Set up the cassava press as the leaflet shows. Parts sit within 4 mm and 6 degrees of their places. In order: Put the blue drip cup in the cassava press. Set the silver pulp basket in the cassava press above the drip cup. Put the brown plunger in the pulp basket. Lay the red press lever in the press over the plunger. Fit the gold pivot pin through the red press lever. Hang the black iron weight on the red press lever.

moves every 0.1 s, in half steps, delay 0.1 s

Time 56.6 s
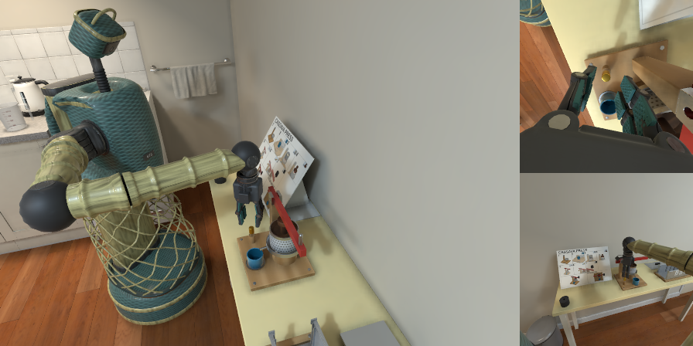C533 R484661434500600500597500475044e377601379

hold
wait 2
R498518501
R498538501
R500544500
R500538500e499526496
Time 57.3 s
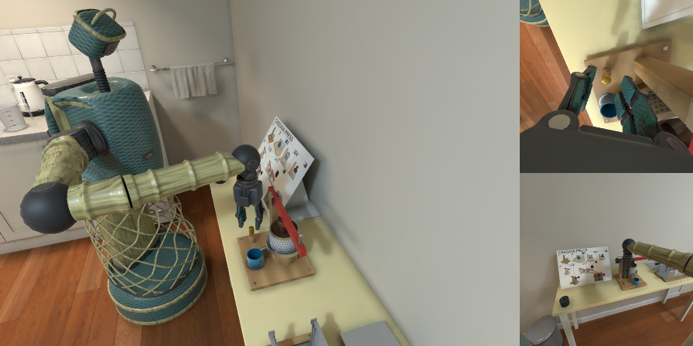C533 R483665434500600500597500475044e377602378

R498530501e500522497
R500524503
R500514503
hold
hold
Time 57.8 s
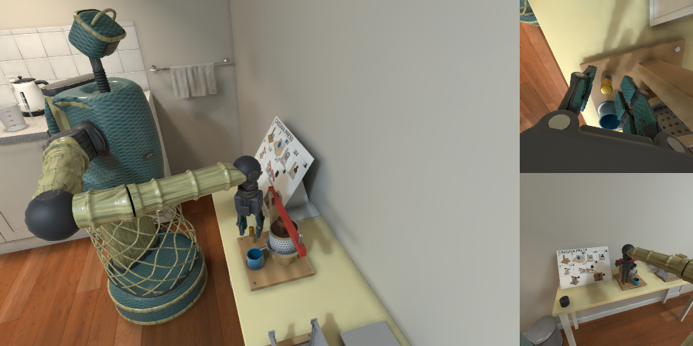C533 R483673434500600500597500475044e378607378

R500500500500500500460
R501500502500500500460
R501500502500500500460
R500498500
hold
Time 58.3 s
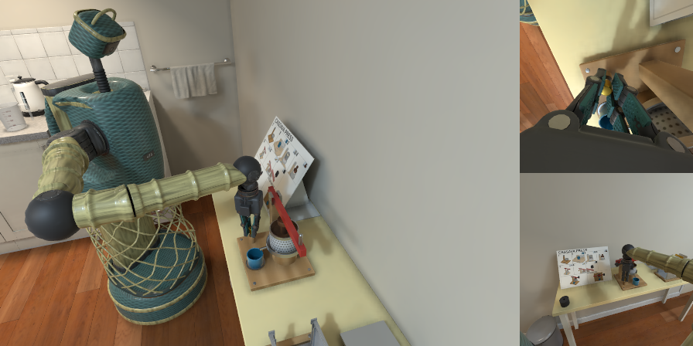C533 R483673434500600500597500475014e378607378

hold
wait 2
R500482500
R500464500
R500454500
R501456502500500500500
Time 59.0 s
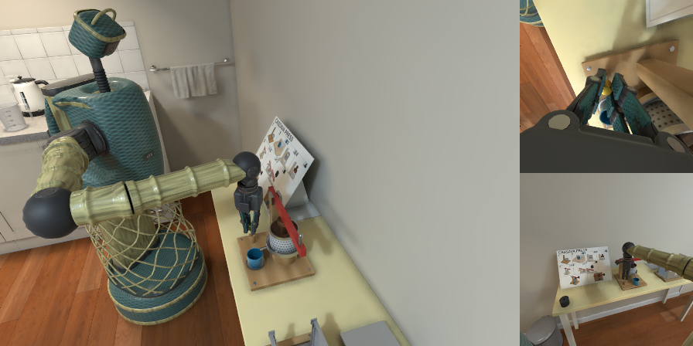C533 R483668434500600500597500475014e377605378

R501460502505502496500
R498468501508506491500
R497480500515512486500
R496490498521514482500
R496494498523516478500
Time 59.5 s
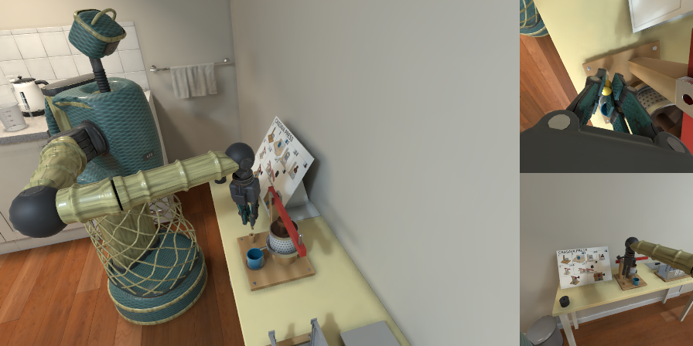C533 R483660434508599508595495469014e372602376

R496494498524516475500
R497492500524516475500e437536472
R497492500525518476500e439538475
R496492498525518476500
R496494498525516476500
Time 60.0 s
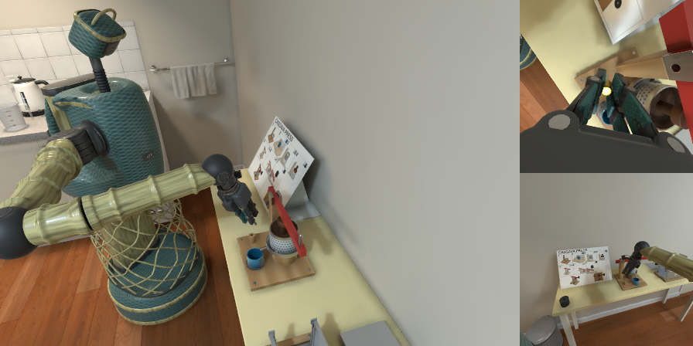C533 R482658434533591526586483451014e356611369

R497492500525516476500
R497494500525516476500
R497492500524516475500
R494492499524518475500
R496492498525518476500
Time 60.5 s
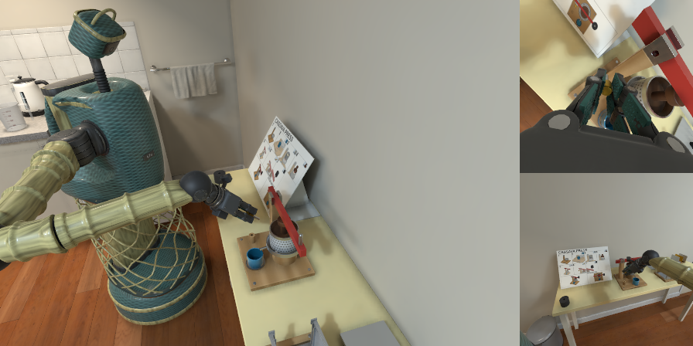C533 R482656433557573538572478434014e340618365

R496492498525516476500
R496494498524516475500
R496492498524516475500
R496492498525516476500e459530498
R497492500525518476500e462530499
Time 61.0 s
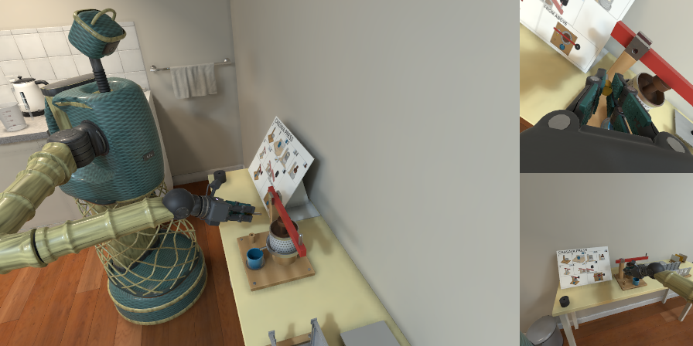C533 R481654433577548541555481419014e326625363

R496494498524518475500e466530501
R496492498522516476500
R497494500518512481500
R497496500515510486500e484548505
R497496500513510488500
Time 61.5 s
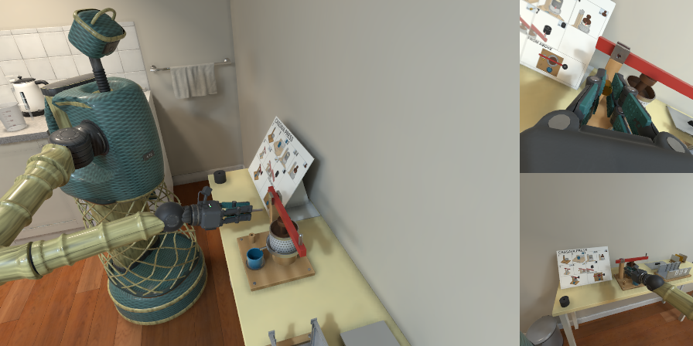C533 R480652432590523537540489409014e318635363

R498496501512510486500e487564510
R500496500512508486500
R499496498513508488500
R496496498513510488500e487580520
R497496500510508487500
